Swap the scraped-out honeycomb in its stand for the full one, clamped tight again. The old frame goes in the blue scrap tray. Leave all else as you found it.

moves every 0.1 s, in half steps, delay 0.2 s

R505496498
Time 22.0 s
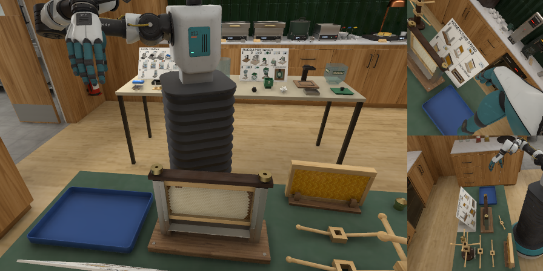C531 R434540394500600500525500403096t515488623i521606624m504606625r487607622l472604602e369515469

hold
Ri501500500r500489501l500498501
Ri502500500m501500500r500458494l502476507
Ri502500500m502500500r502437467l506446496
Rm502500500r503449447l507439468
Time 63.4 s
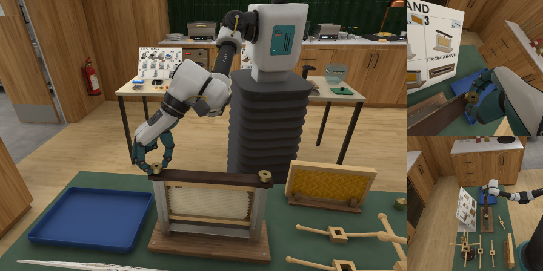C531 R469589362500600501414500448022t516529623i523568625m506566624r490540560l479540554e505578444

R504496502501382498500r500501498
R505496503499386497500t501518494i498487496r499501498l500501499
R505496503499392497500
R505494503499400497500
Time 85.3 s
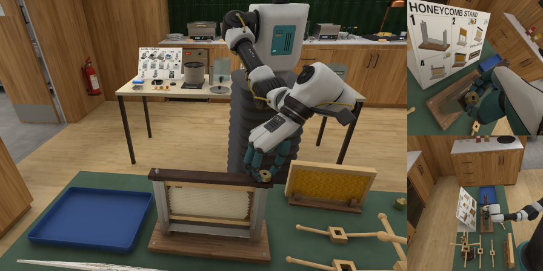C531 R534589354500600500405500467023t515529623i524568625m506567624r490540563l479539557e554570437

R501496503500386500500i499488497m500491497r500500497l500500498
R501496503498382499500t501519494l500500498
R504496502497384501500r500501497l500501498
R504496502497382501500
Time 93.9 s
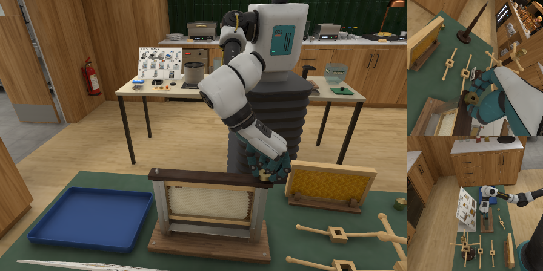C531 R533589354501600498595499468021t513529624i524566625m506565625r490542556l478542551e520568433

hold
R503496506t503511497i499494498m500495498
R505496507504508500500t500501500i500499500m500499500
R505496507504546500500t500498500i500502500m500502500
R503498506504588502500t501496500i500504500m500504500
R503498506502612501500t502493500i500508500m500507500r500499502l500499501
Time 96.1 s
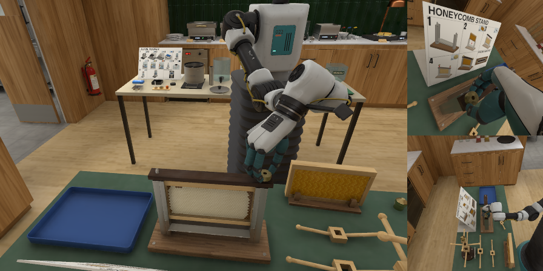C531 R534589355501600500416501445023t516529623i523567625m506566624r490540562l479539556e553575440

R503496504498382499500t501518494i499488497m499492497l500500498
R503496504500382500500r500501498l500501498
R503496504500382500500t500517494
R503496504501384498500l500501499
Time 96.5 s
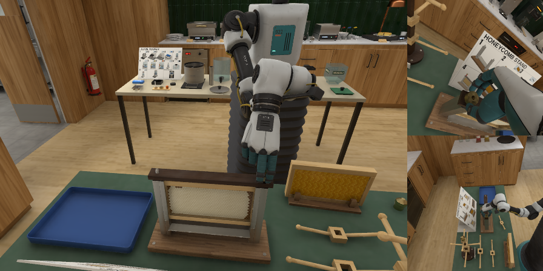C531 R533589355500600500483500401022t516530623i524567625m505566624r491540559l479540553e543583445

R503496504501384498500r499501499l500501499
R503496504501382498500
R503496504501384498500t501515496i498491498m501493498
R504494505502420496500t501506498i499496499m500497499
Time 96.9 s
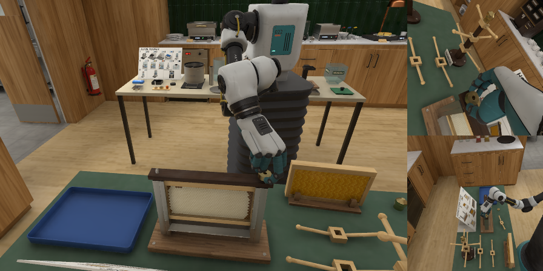C531 R533589354499600500562501422021t515530623i524567625m505566624r490541557l479541552e525579440

Rt501500500i500501500m500501500r501499501
R503496506501528498500t500498500i500503500m500503500
R502496505500580500500t500497500i500506500m500505500
R503498506500610500500t501494500i500507500m500507500r500500503l500500502
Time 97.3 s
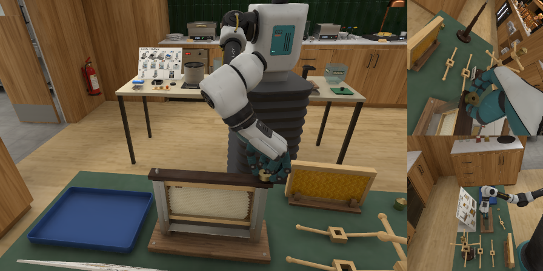C531 R533589354500600500595500468023t515528623i524566625m505566624r490541557l478542551e520568432

R503496504500616500500t501494500i500505500m500506500r500499504l500499503
R504498500500616500500t500495501i500502500m501503501l501497504
R503498499502616501500r499500505l500498505
R502498501501616503500l500500503
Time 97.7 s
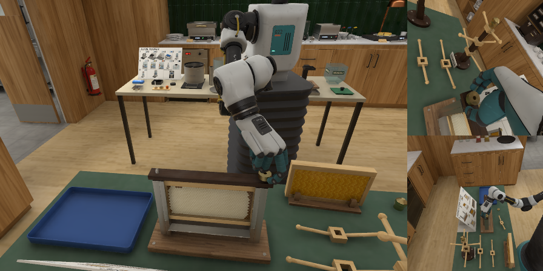C531 R533588355501600500553500415036t515523624i524574625m505574625r491540560l478541553e526581441

R502496501501616503500t500504500i499497500m500497500r499501504l500500504
R504496502501618503500i499498500m500498500
R504496502501618503500t500503500i500498500m500497500
R504496502503614504500t500510500i500489500m500489500
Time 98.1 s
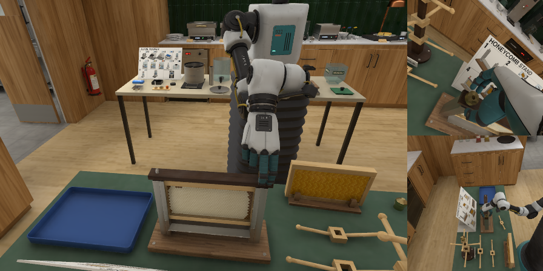C531 R533589355502600500473501404038t515521624i524573625m506574625r490540565l478540558e544583445

R502496501503610504500t500506499i500497500m500497499r500500499
R502494501501582503500t500504500m500495500r501500500
R503494504501536503500t501504499i499496499m500497499
R501496503500480500500t503513497i499491498m500493498r500500498l500500498
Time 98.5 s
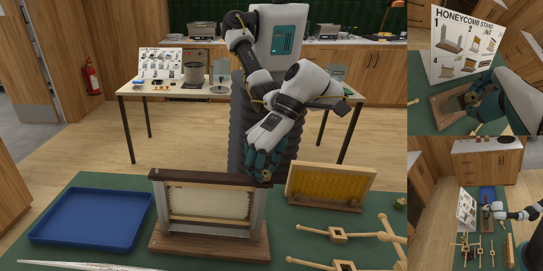C531 R534589355501600500411501455025t514528625i524568626m506567626r490540566l479539560e553573439

R501496503500428500500t503520494i499488497m500490496r500500497l501500497
R501496503500396500500t502516495i499491498m500493497
R503496504499386502500t502517495i499491498m500493498r500500497l501501497
R504496502498384499500t502519494i498489497m499492497r500500497
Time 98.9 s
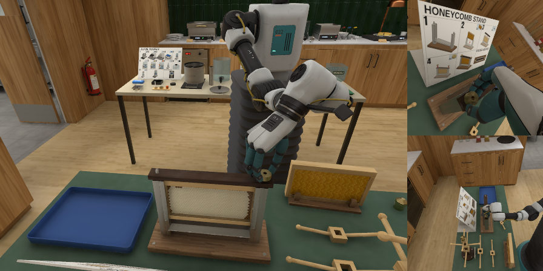C531 R534589355501600500410501457023t515528624i524567625m506565625r490540565l479539559e553574440

R504496502498382499500t502520493i498487496m499490496l500500498
R504496502500382500500t502521493r500500497l500500498
R503496504500384500500l500500498
R504496505498382499500r499501497l500501498
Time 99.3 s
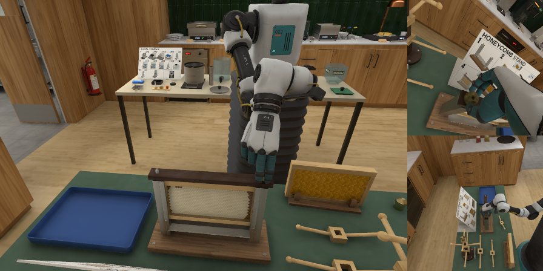C531 R533589355500600500480500402022t515529624i523567625m506565625r491540561l479540555e543583445

R504496505499384497500
R504496505501384498500
R504496505501384498500r500501498l500501499
R503494506501412498500
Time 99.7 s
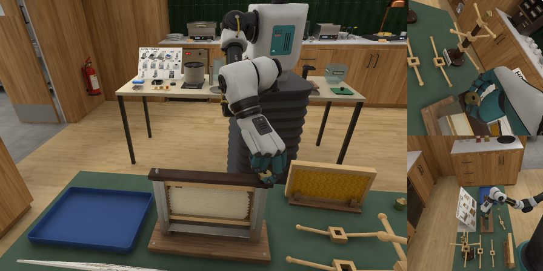C531 R533589354499600500560500420021t514529624i523567625m505565625r490541558l479540552e525580440

R503494506501456498500
Rr500502499l500501499
hold
R502496505500500500500
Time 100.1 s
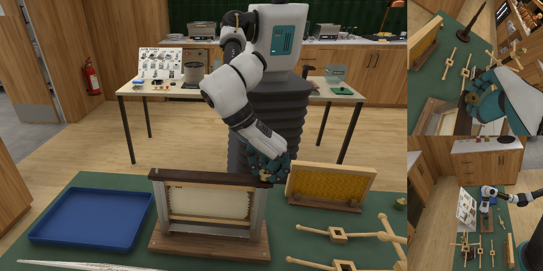C531 R533589354500600500595500467021t514529624i523566625m505565625r490542556l478541551e520568432

hold
hold
hold
hold
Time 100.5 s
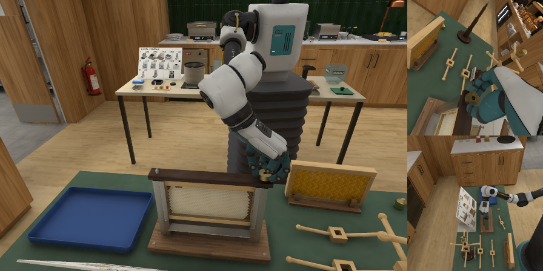C531 R533589354500600499595499469021t514529624i523566625m505565625r490543556l478542551e520568432

R503496506502500501500t502512497i499493499m500494498
R503496506502508501500t500501500i500499500m500499500
R503496506504546500500t500498500i500502500m500502500
R503498506504588500500t500496500i500504500m500504500
R503498506502612501500t501492500i500508500m500507500r500499502l500499501
R503498504500616500500t501493500m501507500r500498504l500499503
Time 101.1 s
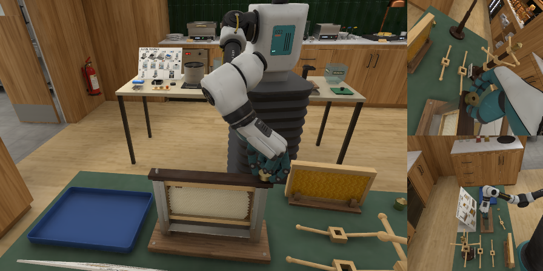C531 R533588354500600500586500449025t513527624i524568626m505567626r490543556l478542551e520571434

R504498502500618500500t501495500i500503500m501506499r500496505l500499504
R503498499502618501500t501498500m501501500r500498506l501498506
R503498499501616503500r500500504
R504498502501616503500t501504500i500495500m500495500r500500505l501499505
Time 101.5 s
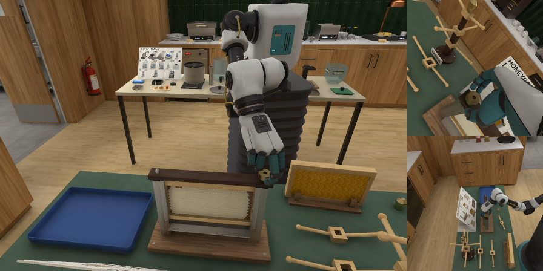C531 R533588355502600500520500402040t514520624i524575626m506575625r490540560l478541554e531583443

R504498502501618503500t501502500i500498500m500498500
R504496502503618504500t501506499i500497499m500498499r500500502l500500501
R504496502503616504500t500504500i500494500m500495500
R504496502501610503500t500510500i500495500m500489500
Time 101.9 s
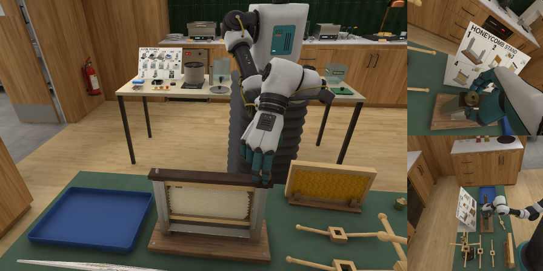C531 R533589355502600500442501419035t515522624i524571626m506572625r490540566l479539560e548581444

R501496503501572503500t500501500i500499500m500499500
R501494503501526503500t501508498i499497498m500499498r500500498l501500498
R503496504502468501500t502516494i499493497m499495496r500500497
R503496504500420500500t502517495r500500497l501500497
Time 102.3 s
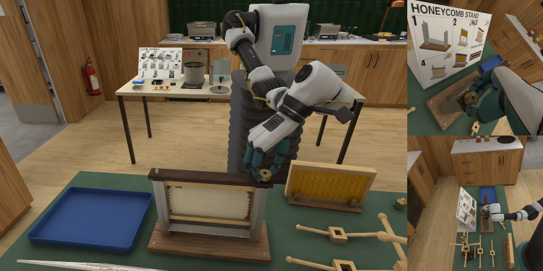C531 R534589354501600500405500469026t514526624i524568625m506567625r490540566l478539559e554570437

R501496503498394499500t501512497i499492499m500495499r500500497
R501494503498384499500t501512497i499491498m500494499r500500497l500500498
R501496503499382502500t501514496i499490498r500500497l500500498
R502496501499384502500t501517495i499489497m500492497r500500497l500500498
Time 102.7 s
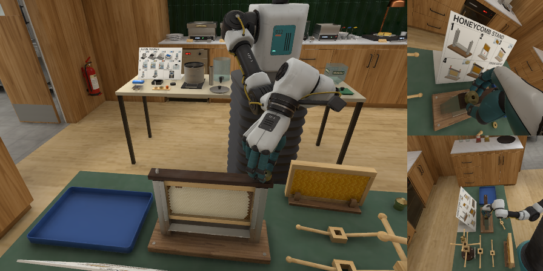C531 R533589355501600500437501422023t515529623i523568625m506566624r490540562l479539556e552578443

R504496502500384500500t501518494i499488497l500501498
R503496504501382498500t501519494i499487497m500491497r500501497l500501498
R504496505501384498500t502519494l500501498
R504496505499384497500
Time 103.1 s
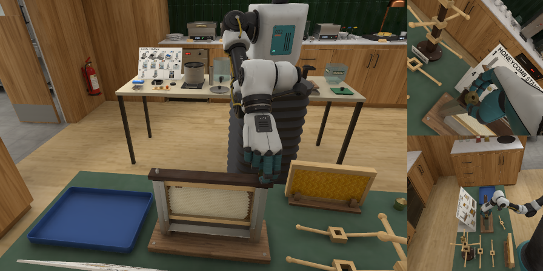C531 R533589354499600500515500401022t514530623i524567625m506566624r490540559l479540553e538583444

R504496505501384498500r499501499l500501499
R503496506501388498500t504517495i498490497m500492497
R503496506501420498500t502507498i499496499m500497499r500501500
Rt500499500i500501500m500501500r501499500l500499501
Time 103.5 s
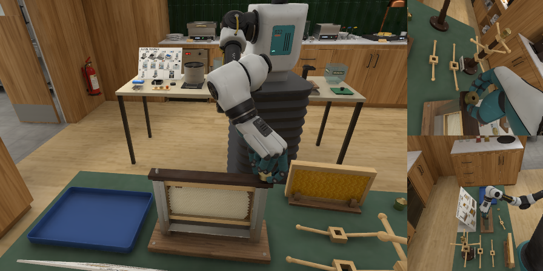C531 R533588354499600500584501445021t513529623i524566625m506566624r490541557l478541552e522576437

R503496506503528499500t500498500i501503500m500503500
R503496506502580501500t500496500i501505500m500505500
R503498506502610501500t501493500i500506500m500507500r500499502l501499502
R503498504500616500500t502494500r499501505l501498503
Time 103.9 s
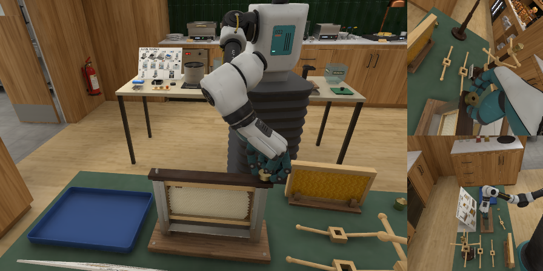C531 R533588354500600500588500453027t512527624i524568625m506568625r491540557l478541552e520570434

R504500502500618500500m501503501r499500505l501499505
R503500499500618500500r500499504
R504498502502620501500r500499503l500500503
R504498502501616503500t501503501i500497500m500497500r500500504l500500503
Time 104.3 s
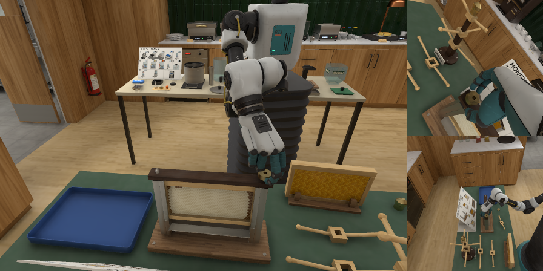C531 R533588355501600500525500403038t514521624i524574625m506574625r490540562l479539556e530582443

R504496502501618503500t501503500i499498500m500498499l500500502
R504496502503618504500t500501500i500498500m500498500
R502496501503614504500t500510500i500490500m500489500
R502496501501612503500t500505500i500497500m500497500r500500499l500500499
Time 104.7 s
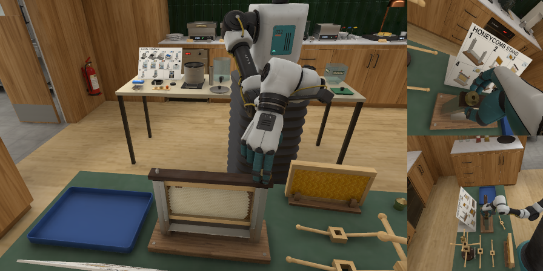C531 R534588355502600500445501417034t515523624i524572625m506572625r490540566l479539560e548581444

R501496503501582503500t500503500i500495500m500495500r500501500l501500500
R503496504501540503500t501503499i499497499m500497499
R503496504500480500500t502512497i499492498m500493498r500500498l500500498
R503496504500426500500t503521494i498489497m499490496r500500497l500500497
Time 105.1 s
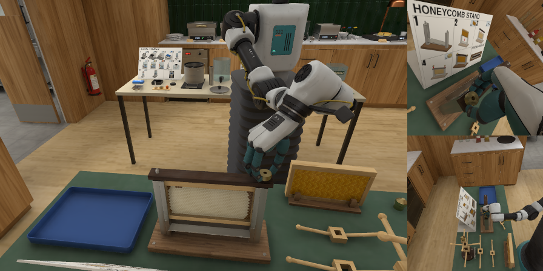C531 R534588354501600500405500469025t514526624i524567626m506567625r490540566l479539559e554570437

R502496505500396500500t502515496i499491498m499493497
R503496504499386502500t501515496r500500497l501501497
R503496504500386500500t499516495i498488497m500492497r500500497
R503496504498382499500t499518494i498487496m500491496l501501498
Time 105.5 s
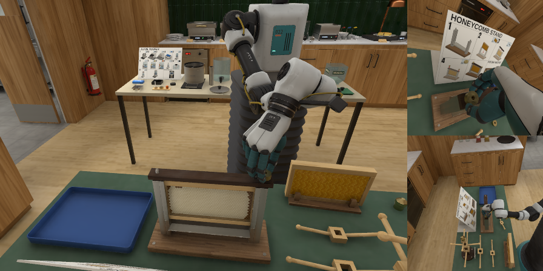C531 R533588355501600501433501425022t517529624i524567626m506565625r490540563l479539557e552577442

R503496504498382499500t500519494m500490496r500500497l500500498
R503496504498382499500l500500498
R503496504501384498500r500501497l500500498
R503496504501384498500
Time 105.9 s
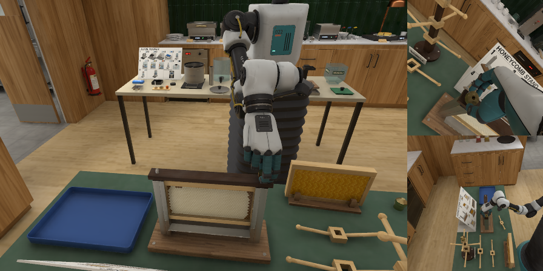C531 R533589354500600500511500401021t515530624i524566625m505565625r491540559l479540554e539583444

R503496504501384498500
R502496505501384498500r499501499l500501499
R503494506501412498500
R503494506499456497500
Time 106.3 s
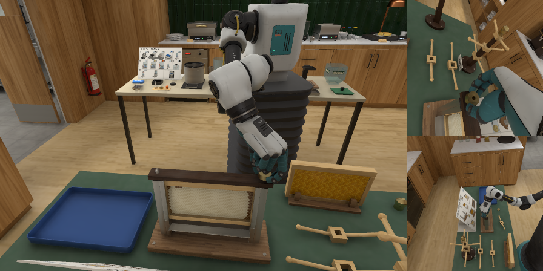C531 R533588354499600500581501441021t515529624i524566625m505565625r491541557l479540552e523576438

Rr500501499l500501499
hold
R503496504500500500500
hold
